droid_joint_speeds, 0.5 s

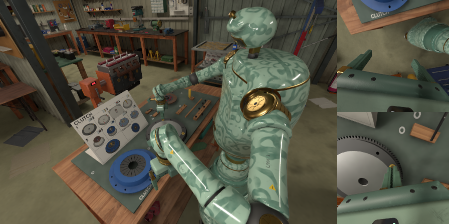R joints 54 31 -60 89 95 -116 82, 482 -188 66, 0 0 -100, 7 -100 0, 3. L joints 48 75 -44 127 124 -121 36, 344 351 207, 0 1 -100, -79 -62 0, 110. Torso joints 417. Base. Camera 266 664 750, 16 -79 -59, -99 -15 -7

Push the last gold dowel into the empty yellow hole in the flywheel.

[-0.12, 0.46, 0.12, 0.49, 0.21, -0.08, 0.06, 0.80, -0.01, 0.00, 0.00, 0.00, -0.01, 0.01, -0.01, 0.00, 0.003, 0.000, 0.000, 0.000]
